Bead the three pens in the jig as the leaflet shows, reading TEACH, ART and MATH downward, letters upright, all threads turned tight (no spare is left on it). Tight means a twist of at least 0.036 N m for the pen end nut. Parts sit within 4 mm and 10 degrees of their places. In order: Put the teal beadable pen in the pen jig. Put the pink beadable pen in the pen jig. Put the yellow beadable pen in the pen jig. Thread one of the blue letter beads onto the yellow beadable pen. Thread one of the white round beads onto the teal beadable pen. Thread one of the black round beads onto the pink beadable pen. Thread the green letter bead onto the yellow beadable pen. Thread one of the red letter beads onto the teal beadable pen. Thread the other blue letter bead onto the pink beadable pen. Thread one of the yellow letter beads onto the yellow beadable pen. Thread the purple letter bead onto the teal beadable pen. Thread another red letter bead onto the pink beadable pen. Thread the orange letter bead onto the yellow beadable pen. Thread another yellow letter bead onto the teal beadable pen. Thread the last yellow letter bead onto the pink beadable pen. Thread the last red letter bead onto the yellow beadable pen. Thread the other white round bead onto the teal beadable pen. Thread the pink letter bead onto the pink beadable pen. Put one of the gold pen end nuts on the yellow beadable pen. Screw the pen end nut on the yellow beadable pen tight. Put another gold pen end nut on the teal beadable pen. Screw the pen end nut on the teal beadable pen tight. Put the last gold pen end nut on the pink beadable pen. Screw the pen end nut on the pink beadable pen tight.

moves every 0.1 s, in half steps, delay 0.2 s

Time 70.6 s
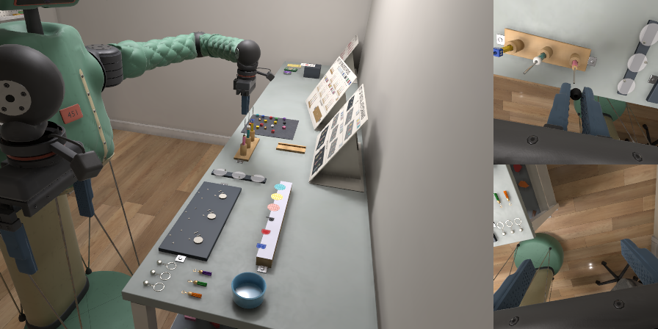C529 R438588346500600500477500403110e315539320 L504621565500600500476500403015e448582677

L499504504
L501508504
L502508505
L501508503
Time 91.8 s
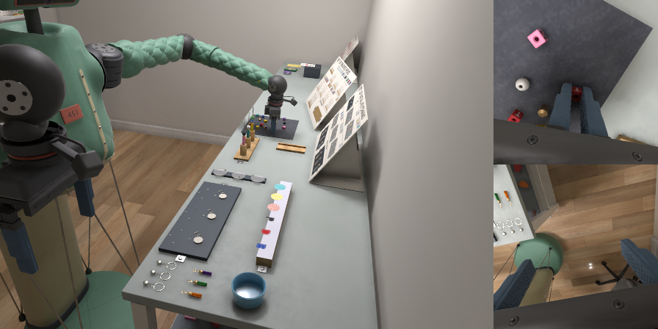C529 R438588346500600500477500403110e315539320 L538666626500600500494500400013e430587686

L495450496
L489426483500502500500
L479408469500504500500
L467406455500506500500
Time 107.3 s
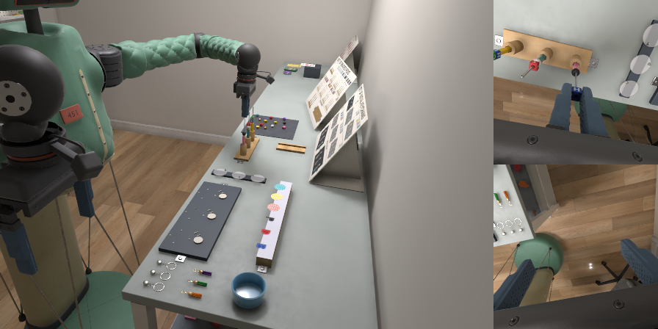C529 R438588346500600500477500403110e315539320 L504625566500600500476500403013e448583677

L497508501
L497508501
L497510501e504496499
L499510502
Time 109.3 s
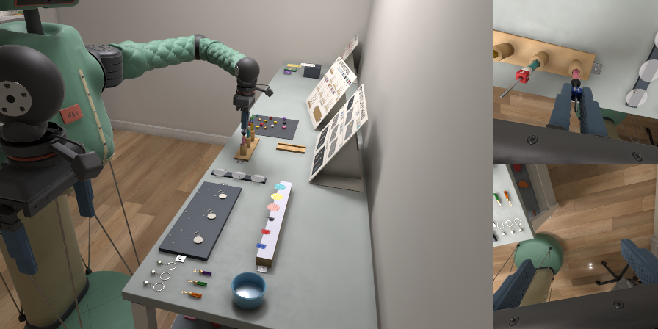C529 R438588346500600500477500403110e315539320 L504636566500600500476500403013e447585678

L497510501
L497510501
L497508501
L497506501
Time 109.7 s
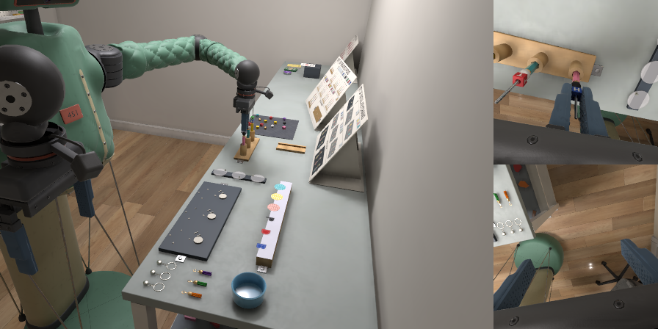C529 R438588346500600500477500403110e315539320 L504639566500600500476500403013e447586678

hold
hold
L499500502500500500510
L499500502500500500509
hold
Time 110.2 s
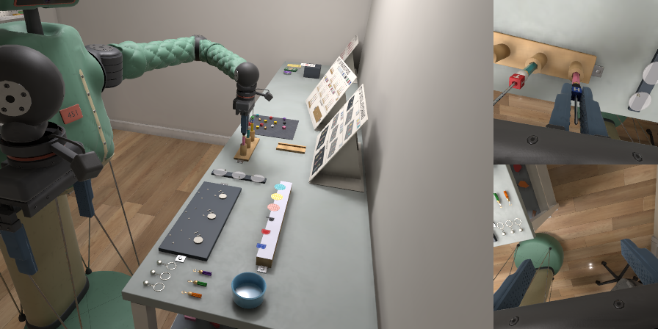C529 R438588346500600500477500403110e315539320 L504640566500600500476500403013e447586678

hold
L497484501
L497462501
L497440501
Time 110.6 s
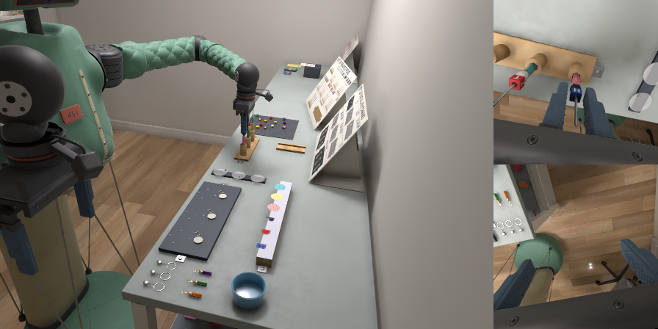C529 R438588346500600500477500403110e315539320 L505640566500600500476500403022e447586678

L497428501
L508436507
L527462520
L544490538500498500500
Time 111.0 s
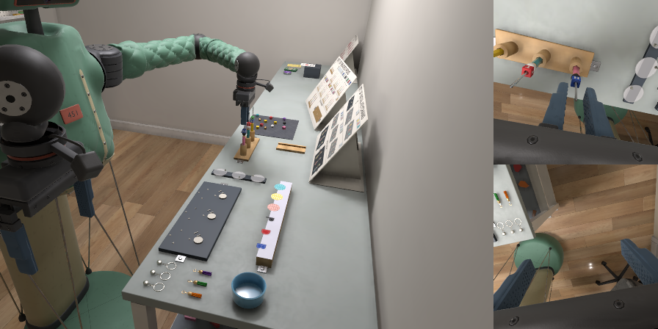C529 R438588346500600500477500403110e315539320 L504629566500600500476500403022e447584678

L560506559500496500500
L565518575500494500500e483496511
L561526582500492500500
L551530587501488498500
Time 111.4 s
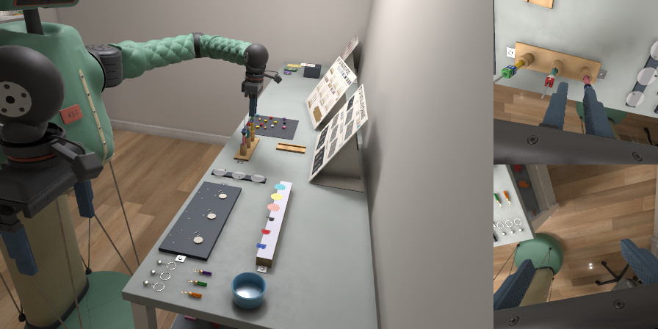C529 R438588346500600500477500403110e315539320 L514626573500600500477500403022e445583679

L540534592501488498500
L531536595501488498500
L520540598501486498500
L509542598500486500500
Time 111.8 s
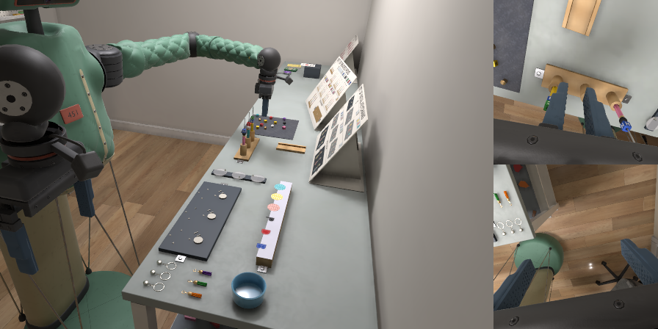C529 R438588346500600500477500403110e315539320 L526632592500600500485500401022e438583683

L499544597500488500500
L489544595501488498500
L479546592501490498500
L472550583500492500500
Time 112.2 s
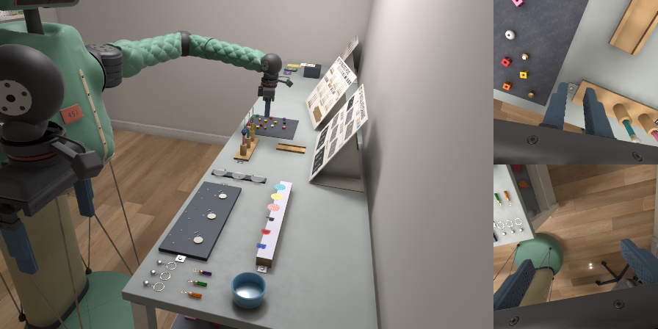C529 R438588346500600500477500403110e315539320 L528642614499600500495500400022e426583688

L468554574500494500500
L474552552
L485544526
L493530508
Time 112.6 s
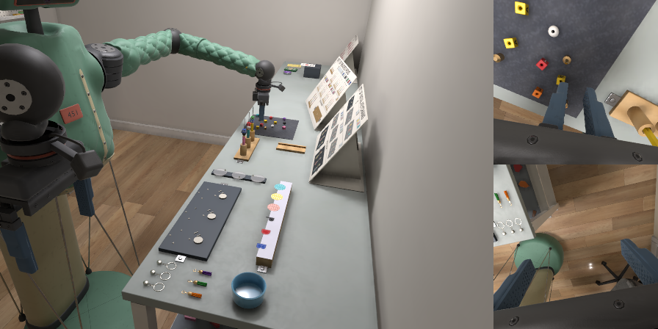C529 R438588346500600500477500403110e315539320 L522656634500600500501500400022e412581693

hold
hold
hold
hold
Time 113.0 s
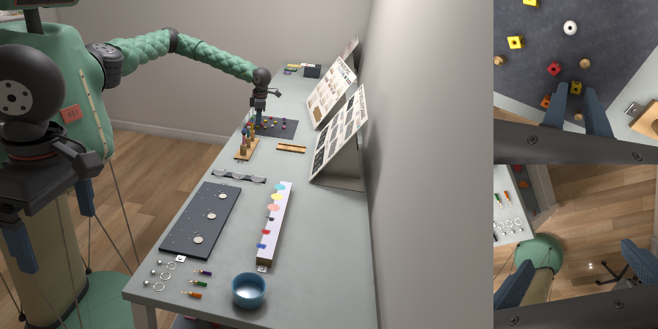C529 R439588346500600500477500403110e315539320 L521661636500600500501500400022e411581693

hold
hold
L499496496
hold
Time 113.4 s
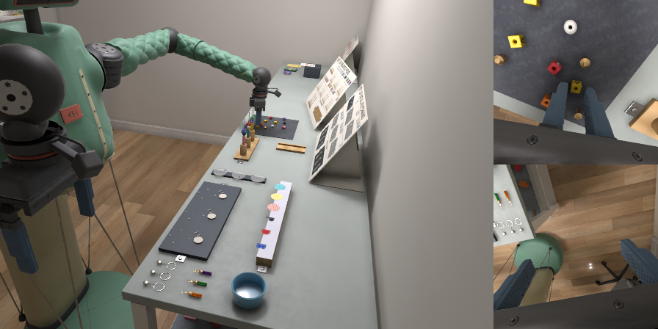C529 R438588346500600500477500403110e315539320 L521661636500600500501500400022e411581693

hold
hold
L496508501
L496520501501502498500
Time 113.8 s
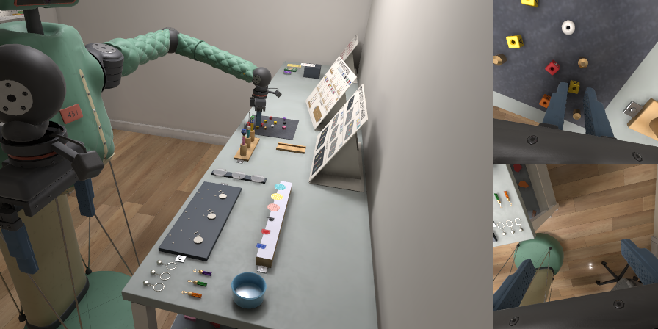C529 R438588346500600500477500403110e315539320 L521661635500600500501500400022e412581693

L497522501
L498518499
L498510499
hold
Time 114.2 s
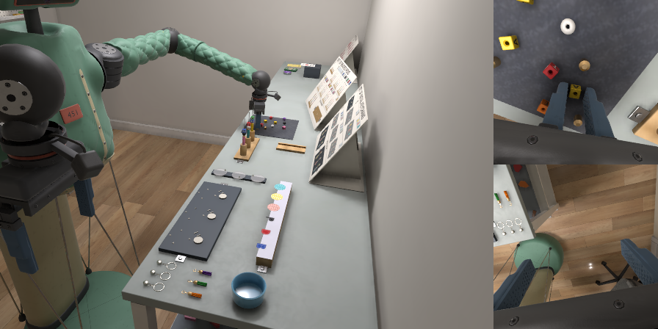C529 R438588346500600500477500403110e315539320 L521665636500600500500500400022e412582693

hold
L498496499500500500488
hold
hold
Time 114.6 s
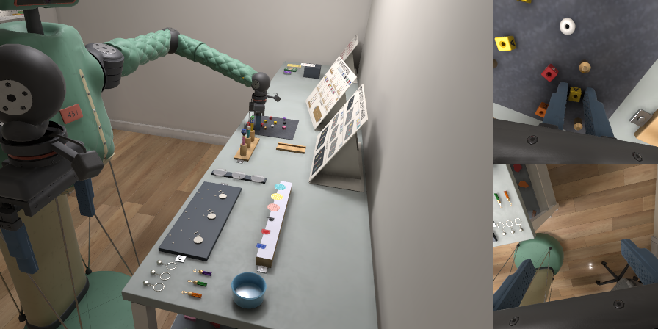C529 R438588346500600500477500403110e315539320 L521666636500600500500500400018e412582693

hold
L498494499
L496474499500500500497
L496452492500500500505
L492430474500504500500
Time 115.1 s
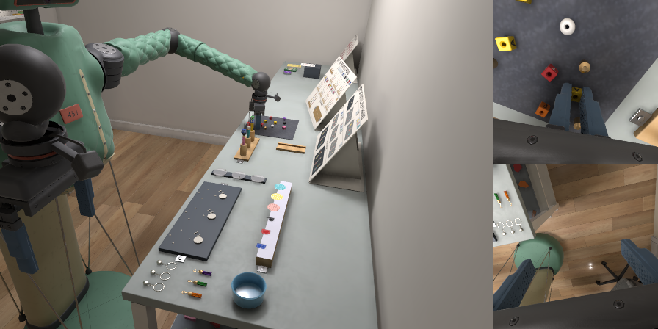C529 R438588346500600500477500403110e315539320 L521666635500600500500500400013e412582693

L486416453500508500500
L485408440500512500500
L485408433500516500500
L483412431500518500500
